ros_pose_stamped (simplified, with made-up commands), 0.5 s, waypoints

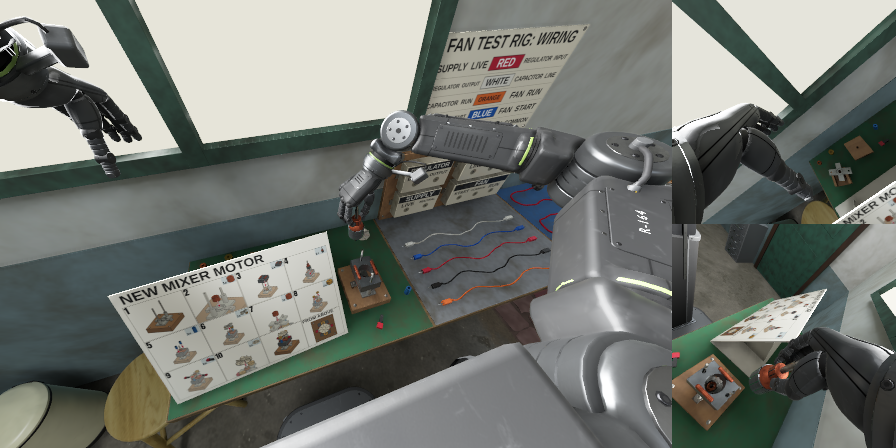R 450 -178 1079, 2 -5 -100, -16 99 -5, 14, tips 12 26 104, 20 53 105, 5 52 105, -9 35 47, -18 35 42. L 499 177 1287, 0 0 -100, -100 0 0, 81, tips 13 10 103, 18 -89 104, 3 -90 105, -11 -90 102, -24 -88 86. Base. Camera 129 -25 1458, 63 -20 -75, -31 -95 0
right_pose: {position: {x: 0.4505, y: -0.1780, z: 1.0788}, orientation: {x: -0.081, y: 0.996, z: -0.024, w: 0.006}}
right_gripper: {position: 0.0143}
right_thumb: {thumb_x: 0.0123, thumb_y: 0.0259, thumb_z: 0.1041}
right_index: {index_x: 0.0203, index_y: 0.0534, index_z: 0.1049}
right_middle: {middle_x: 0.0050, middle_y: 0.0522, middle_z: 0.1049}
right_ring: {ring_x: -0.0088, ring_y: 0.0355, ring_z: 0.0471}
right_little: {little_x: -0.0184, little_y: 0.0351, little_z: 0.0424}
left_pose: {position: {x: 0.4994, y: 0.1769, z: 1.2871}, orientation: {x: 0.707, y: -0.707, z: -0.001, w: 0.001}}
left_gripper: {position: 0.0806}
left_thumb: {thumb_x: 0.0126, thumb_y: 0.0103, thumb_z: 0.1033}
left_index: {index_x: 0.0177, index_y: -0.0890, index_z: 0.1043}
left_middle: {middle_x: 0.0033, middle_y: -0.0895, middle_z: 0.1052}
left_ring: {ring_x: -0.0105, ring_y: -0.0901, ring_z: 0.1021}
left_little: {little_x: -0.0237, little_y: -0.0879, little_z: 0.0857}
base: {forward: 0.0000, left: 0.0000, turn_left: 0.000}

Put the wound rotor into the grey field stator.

right_pose: {position: {x: 0.4062, y: -0.2029, z: 0.9964}, orientation: {x: -0.192, y: 0.981, z: 0.003, w: -0.001}}
right_gripper: {position: 0.0004}
right_thumb: {thumb_x: 0.0137, thumb_y: 0.0424, thumb_z: 0.0982}
right_index: {index_x: 0.0188, index_y: 0.0452, index_z: 0.1021}
right_middle: {middle_x: 0.0047, middle_y: 0.0447, middle_z: 0.1016}
right_ring: {ring_x: -0.0090, ring_y: 0.0356, ring_z: 0.0470}
right_little: {little_x: -0.0178, little_y: 0.0344, little_z: 0.0429}
left_pose: {position: {x: 0.4996, y: 0.1768, z: 1.2870}, orientation: {x: 0.707, y: -0.707, z: -0.001, w: 0.000}}
base: {forward: -0.0001, left: 0.0000, turn_left: 0.000}
